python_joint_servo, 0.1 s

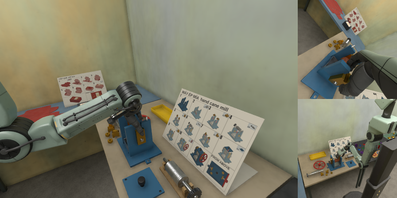R joints 10 0 105 38 -89 -94, 515 50 155, 31 -4 -95, 13 99 0, 59, tips 20 17 149, 31 95 150, 8 95 150, -13 49 79. Torso joints 821. Base. Camera 261 -510 553, 47 79 -38, 83 -54 -10
arm.servo_j([0.176, -0.008, 1.839, 0.661, -1.557, -1.640])
arm.gripper.move(0.059)
arm.move_thumb(0.020, 0.017, 0.149)
arm.move_index(0.031, 0.095, 0.150)
arm.move_middle(0.008, 0.095, 0.150)
arm.move_ring(-0.013, 0.049, 0.079)
torso.move(0.821)
base.move(0.000, 0.000, 0.000)

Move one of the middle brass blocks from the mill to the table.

arm.servo_j([0.176, -0.012, 1.820, 0.661, -1.538, -1.654])
arm.move_thumb(0.020, 0.016, 0.149)
arm.move_ring(-0.013, 0.049, 0.080)
